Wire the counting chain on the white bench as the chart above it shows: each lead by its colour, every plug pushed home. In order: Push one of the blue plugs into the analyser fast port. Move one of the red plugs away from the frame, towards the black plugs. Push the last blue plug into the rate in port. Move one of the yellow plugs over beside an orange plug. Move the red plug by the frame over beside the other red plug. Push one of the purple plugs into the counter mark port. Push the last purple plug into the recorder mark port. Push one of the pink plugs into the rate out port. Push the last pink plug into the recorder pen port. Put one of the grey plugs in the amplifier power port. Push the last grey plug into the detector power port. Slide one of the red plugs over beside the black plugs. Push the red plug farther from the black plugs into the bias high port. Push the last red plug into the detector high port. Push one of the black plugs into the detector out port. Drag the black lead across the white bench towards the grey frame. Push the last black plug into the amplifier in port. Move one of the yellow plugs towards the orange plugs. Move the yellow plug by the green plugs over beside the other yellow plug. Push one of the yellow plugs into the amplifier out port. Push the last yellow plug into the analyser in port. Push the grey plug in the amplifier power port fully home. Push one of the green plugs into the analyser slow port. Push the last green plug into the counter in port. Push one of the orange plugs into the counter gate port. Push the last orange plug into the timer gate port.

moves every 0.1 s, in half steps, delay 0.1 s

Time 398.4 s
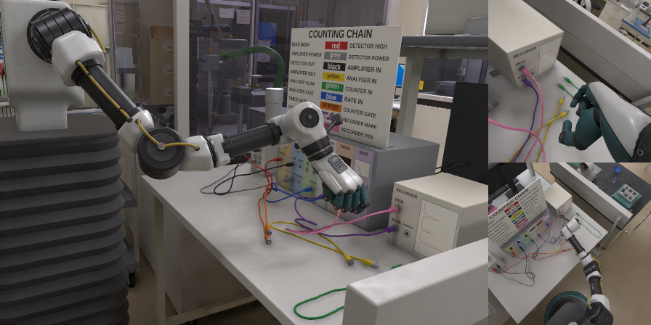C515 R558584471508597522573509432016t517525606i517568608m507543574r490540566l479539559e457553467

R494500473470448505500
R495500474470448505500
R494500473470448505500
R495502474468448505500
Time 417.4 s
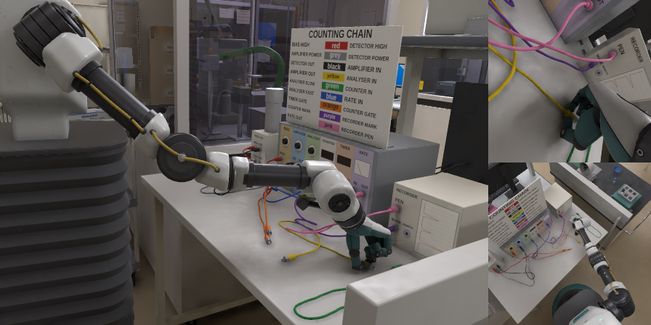C515 R573614460518597481574499567002t518532606i519555607m507544571r490540563l479539557e470551456

Rm500500497
Rm500500497r500500497l500500498
hold
Rm500500497r500501497l500500498
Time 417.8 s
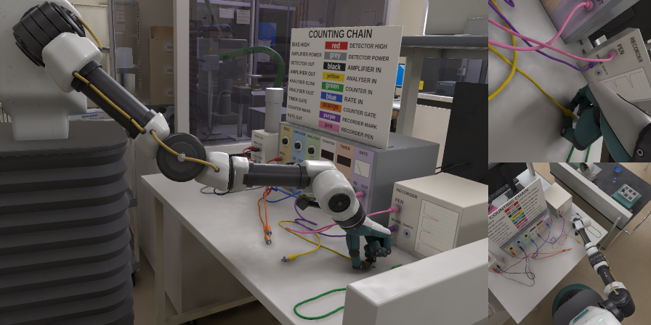C515 R573614460518597481574499567002t518533606i519555608m507544567r490540560l479540554e470551455

hold
R496498501i503485490m500500497l500501498
R496494501
R496488501498502501500t500510494m500501498r499501499
R496480499498506501500t500508495i503486491l500501499
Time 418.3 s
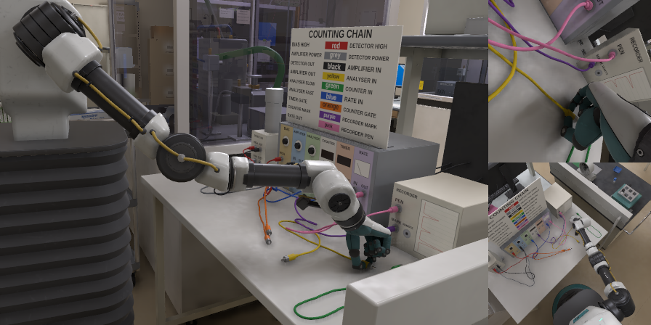C515 R572614460518597481574499567001t518533606i519555608m507544564r490541557l479541551e470551455

R491474496500512500500t500503497i502490494m500501499r500501499
R483476492500522500500t500500498i502492495r500501499
R478482490501534502500r500502499
R476486488501544502500
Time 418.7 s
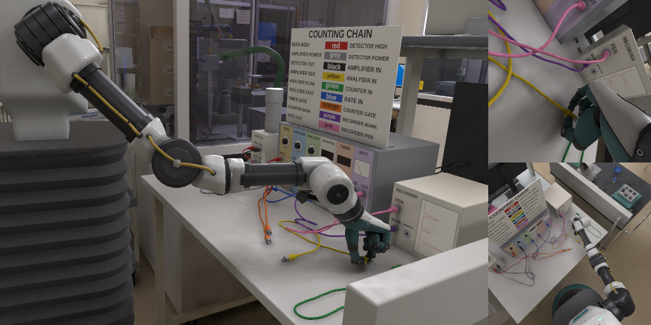C515 R571611459516597479580500560003t518532606i520555608m507545562r490542556l478542551e466555454

R473490487500550500500
R469492486498554501500t500504498i500492495
R469494486498556501500t500505497i501491494
R468492484500558500500t500507496i501489493
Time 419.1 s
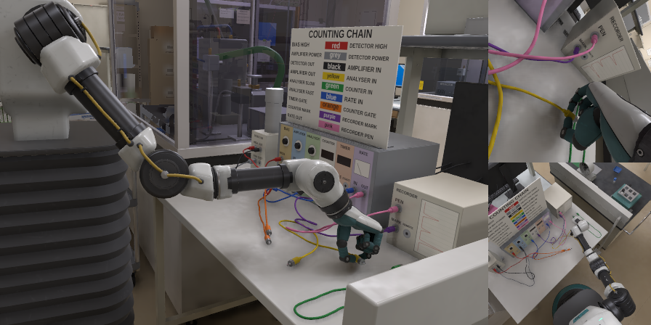C515 R566609456507597476595501531004t518531606i520555607m507545562r490543556l478542551e460560456

R468494484500560500500t500508496i501487492
R469494486500560500500t502509495i498487491
R469496488498560501500t503510494i500485489
R468498491498560501500i502484489
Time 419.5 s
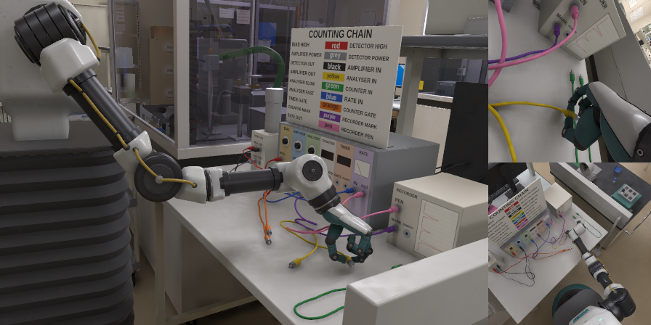C515 R559608452497597475599501490002t516533606i520555608m507545562r490543556l478542551e457563459

R468500491500560500500i503485490
R467502493500560500500
R467500493498558501500
R467500493498560501500t500508495i502486491
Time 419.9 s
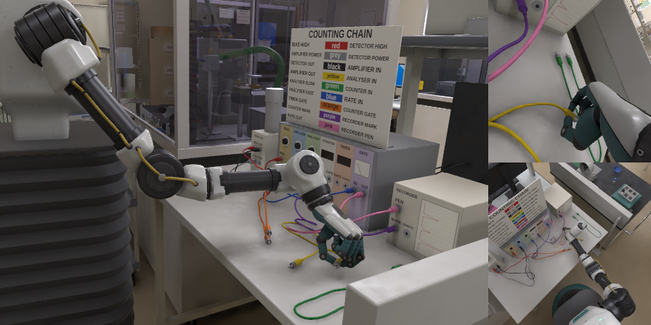C515 R553609450487597479587501450002t518533606i519555608m507545562r490543556l478542551e457562464

R467500493500560500500t500510493i503485489
R463504494500560500500i503484489
R459504495500558500500t501510494
R455508496498554501500i503485489
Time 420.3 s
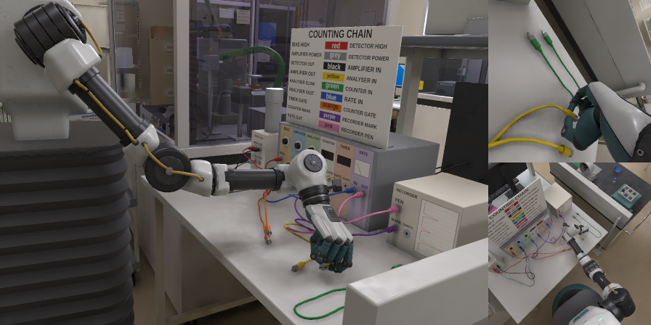C515 R546610449480597486559500419002t517533606i519556608m507545562r490543556l478542551e460560467

R456508498498546501500
R460508499500536500500t501508495i503486491
R466508497500526500500i503485490
R474506497501516502500t500504496i502488492
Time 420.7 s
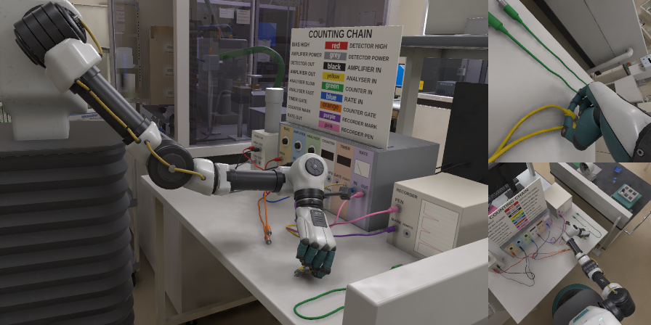C515 R537613449476597492529500404002t517533606i519556608m507545562r490543556l478542551e461559469

R483502499501508502500t500500499i501492495
R491500498t500500498i501491494
hold
Rt501507497i502490496
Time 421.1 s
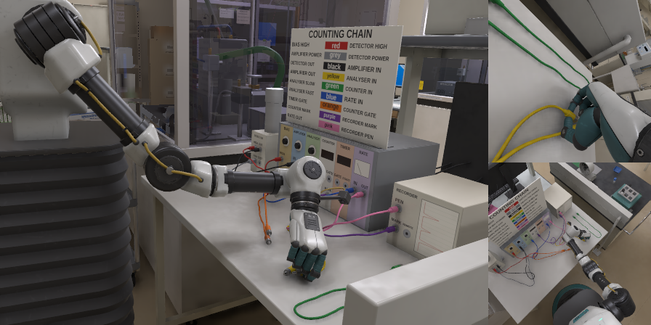C515 R534614448475597495522500402003t517532607i519555608m507545562r490543556l478542551e460560468

R497496503
hold
Rt501508495i501489494
R498498501t501507496
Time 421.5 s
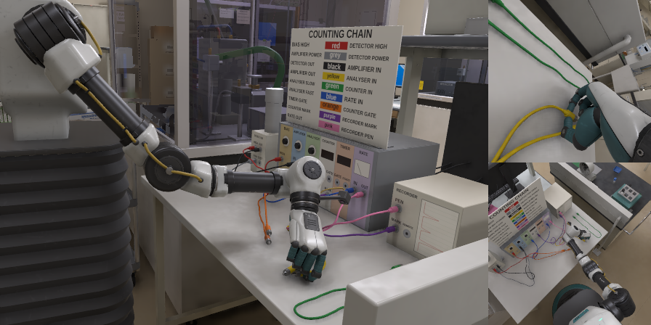C515 R534614448475597495522500402003t517532607i520555609m507545562r490543556l478542551e460560468

Ri501490495
Rt501503499i500496497m500499503r500498502l500499501
Rt500497500i498506499m500498507r500499504l501498506
Rt500493499i497512499m500499507r500498509l501497506
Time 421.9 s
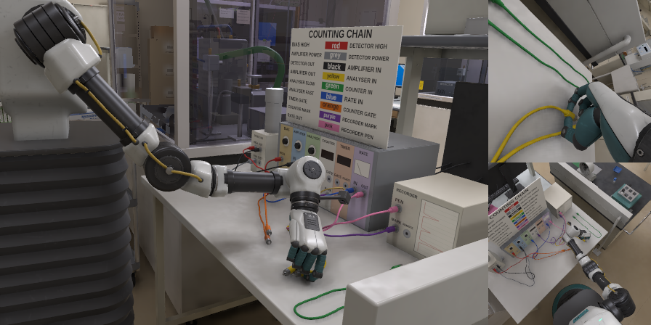C515 R534614448475597495522500402003t517533607i521555609m507545563r490543556l478541551e460560468

Rt500492499i498513499m500500506r500499505l501499507
R498496501t500494499m500500506
Rt500496500i499503500r500500502l500500502
Rl500500501
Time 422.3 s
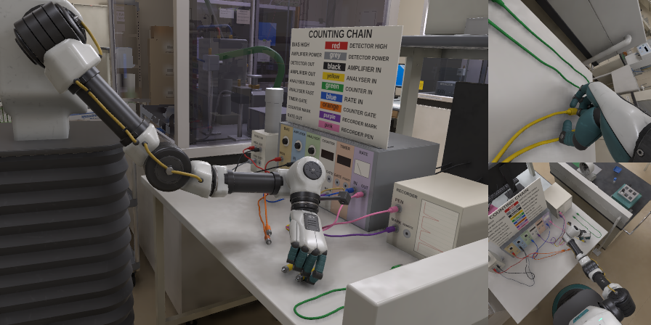C515 R534614448475597495522500402016t517525606i518569608m507544572r490541563l479539558e460560468

Rr500500502
Rr500500502
Rt500501500
R498494501
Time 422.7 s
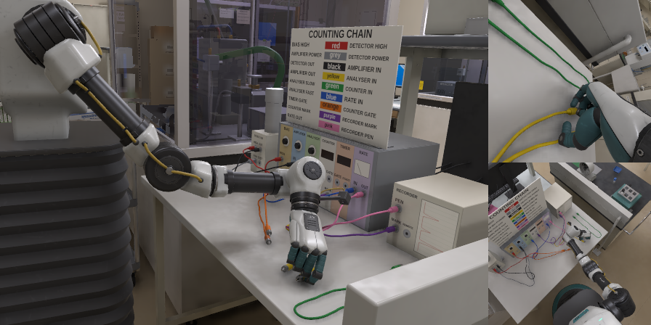C515 R534614448475597495522500402018t517523606i517569608m507543574r490541565l479539559e460560468

R498490501
R498480501t501501500
R496468501t500501500
R496456499505496503500
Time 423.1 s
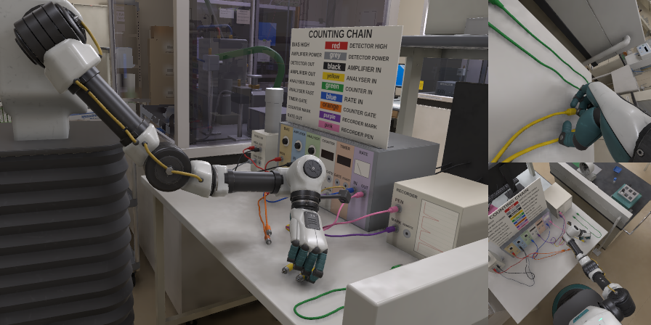C515 R534612448475597495522500402017t517524606i517569608m507543574r490541566l479539559e460560468

R495452497510490507500
R494456493520482511500
R491464492527474515500
R489470491532466518500
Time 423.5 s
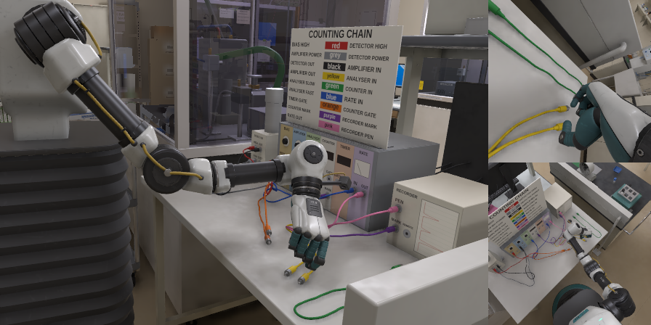C515 R533604448471596500528508404016t517525606i517569608m507543574r490541566l479539559e460561465

R488476493533460520500
R486480494534456517500
R486482496536456515500
R486482494535454513500
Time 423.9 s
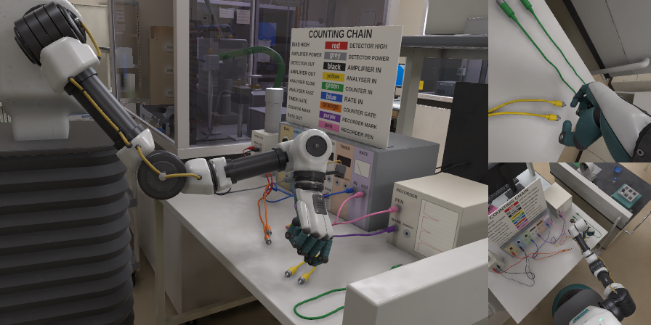C515 R531600447458590512549534420016t517525606i517569608m507543574r490541566l479539559e459561456

R483482492532452511500
R483482492532452509500
R483482492531452508500
R481482493531452508500
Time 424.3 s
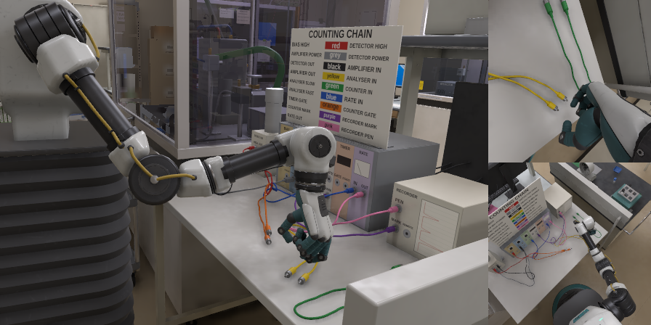C515 R527597445446582516568554450016t517525606i517569608m507543574r490541566l479539559e458560445

R480480495531450506500
R480478495532450503500
R477476494532450503500
R475476493530450502500
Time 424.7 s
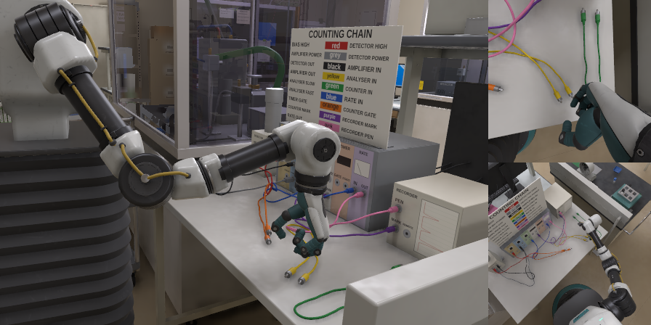C515 R524593444437577512576564489016t517525606i517569608m507543574r490541566l479539559e457558434

R471476494530450502500
R467480495530448502500
R463486494528448502500
R458496491528450502500
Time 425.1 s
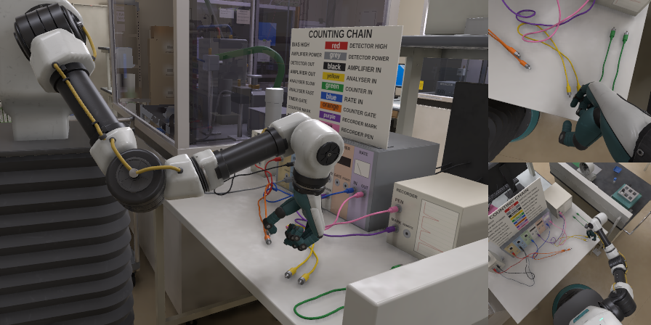C515 R518589442433574504572563530016t517525606i517569608m507543574r490541566l479539559e455554424

R454502491530450502500
R449512488529450500500
R446520487531450499500
R442530486533452499500
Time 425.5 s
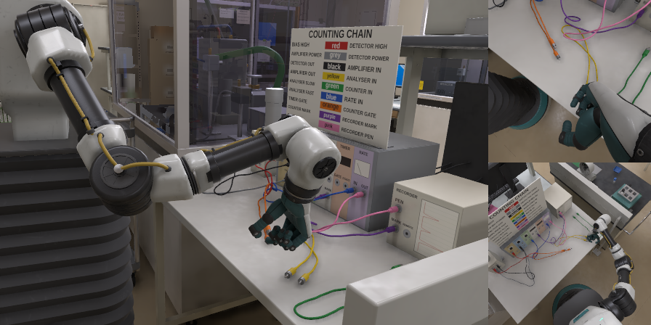C515 R509590440433574494554554565016t517525606i517569608m507543574r490541566l479539559e451551416

R440538486534452496500
R440540486532456495500
R446538487529464494500
R457530489524474495500
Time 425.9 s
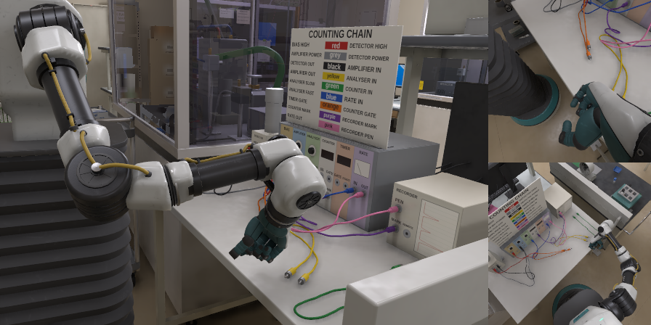C515 R498598436438577489528535589016t517525606i517569608m507543574r490541566l479539559e444550409

R471520492518482497500
R482510497510490497500
hold
hold
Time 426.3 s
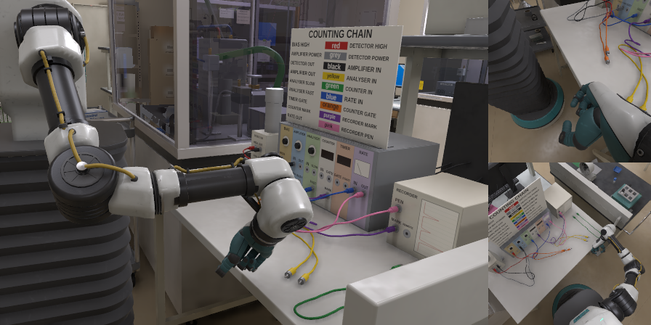C515 R491603434441581491515522596016t517525606i517569608m507543574r490541566l479539559e440549405

R501496502500500500500
hold
B500500501
B499497506
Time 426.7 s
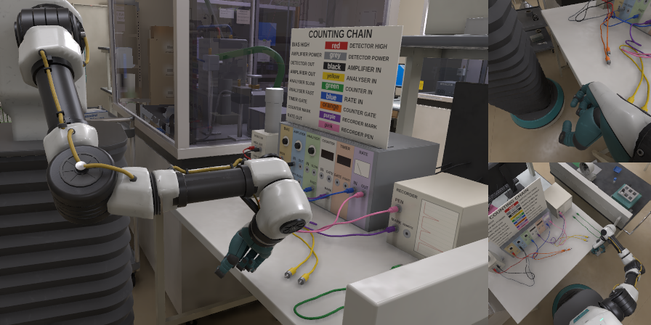C515 R491603434442581491515522596016t517525606i517569608m507543574r490541566l479539559e440549405

B497493516
B495488528
B493484539
B491480549
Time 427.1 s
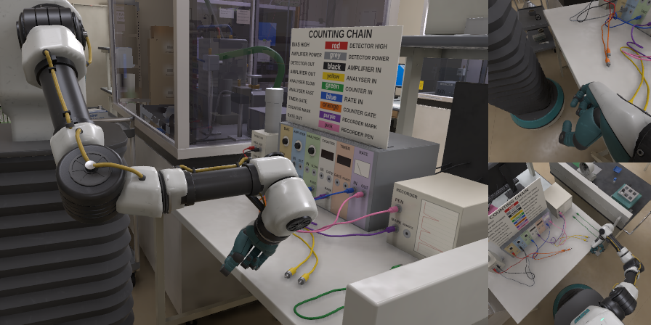C515 R494603436442581488511522597016t517525606i517569608m507543574r490541566l479539559e444549405

B490476557
B489473564
B488470570
B487468576
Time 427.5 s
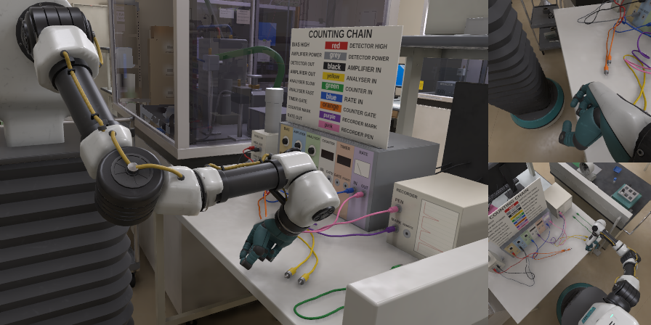C515 R503603443445581479495522597016t517525606i517569608m507543574r490541566l479539559e459549404

B487466579
B487466580
B487466581
B487467578
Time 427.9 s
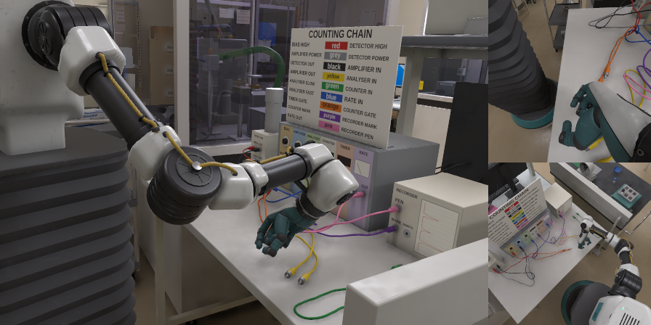C515 R513603456451581467472522594016t517525606i517569608m507543574r490541566l479539559e480549408

B487468574
B488470569
B490474562
B491477555
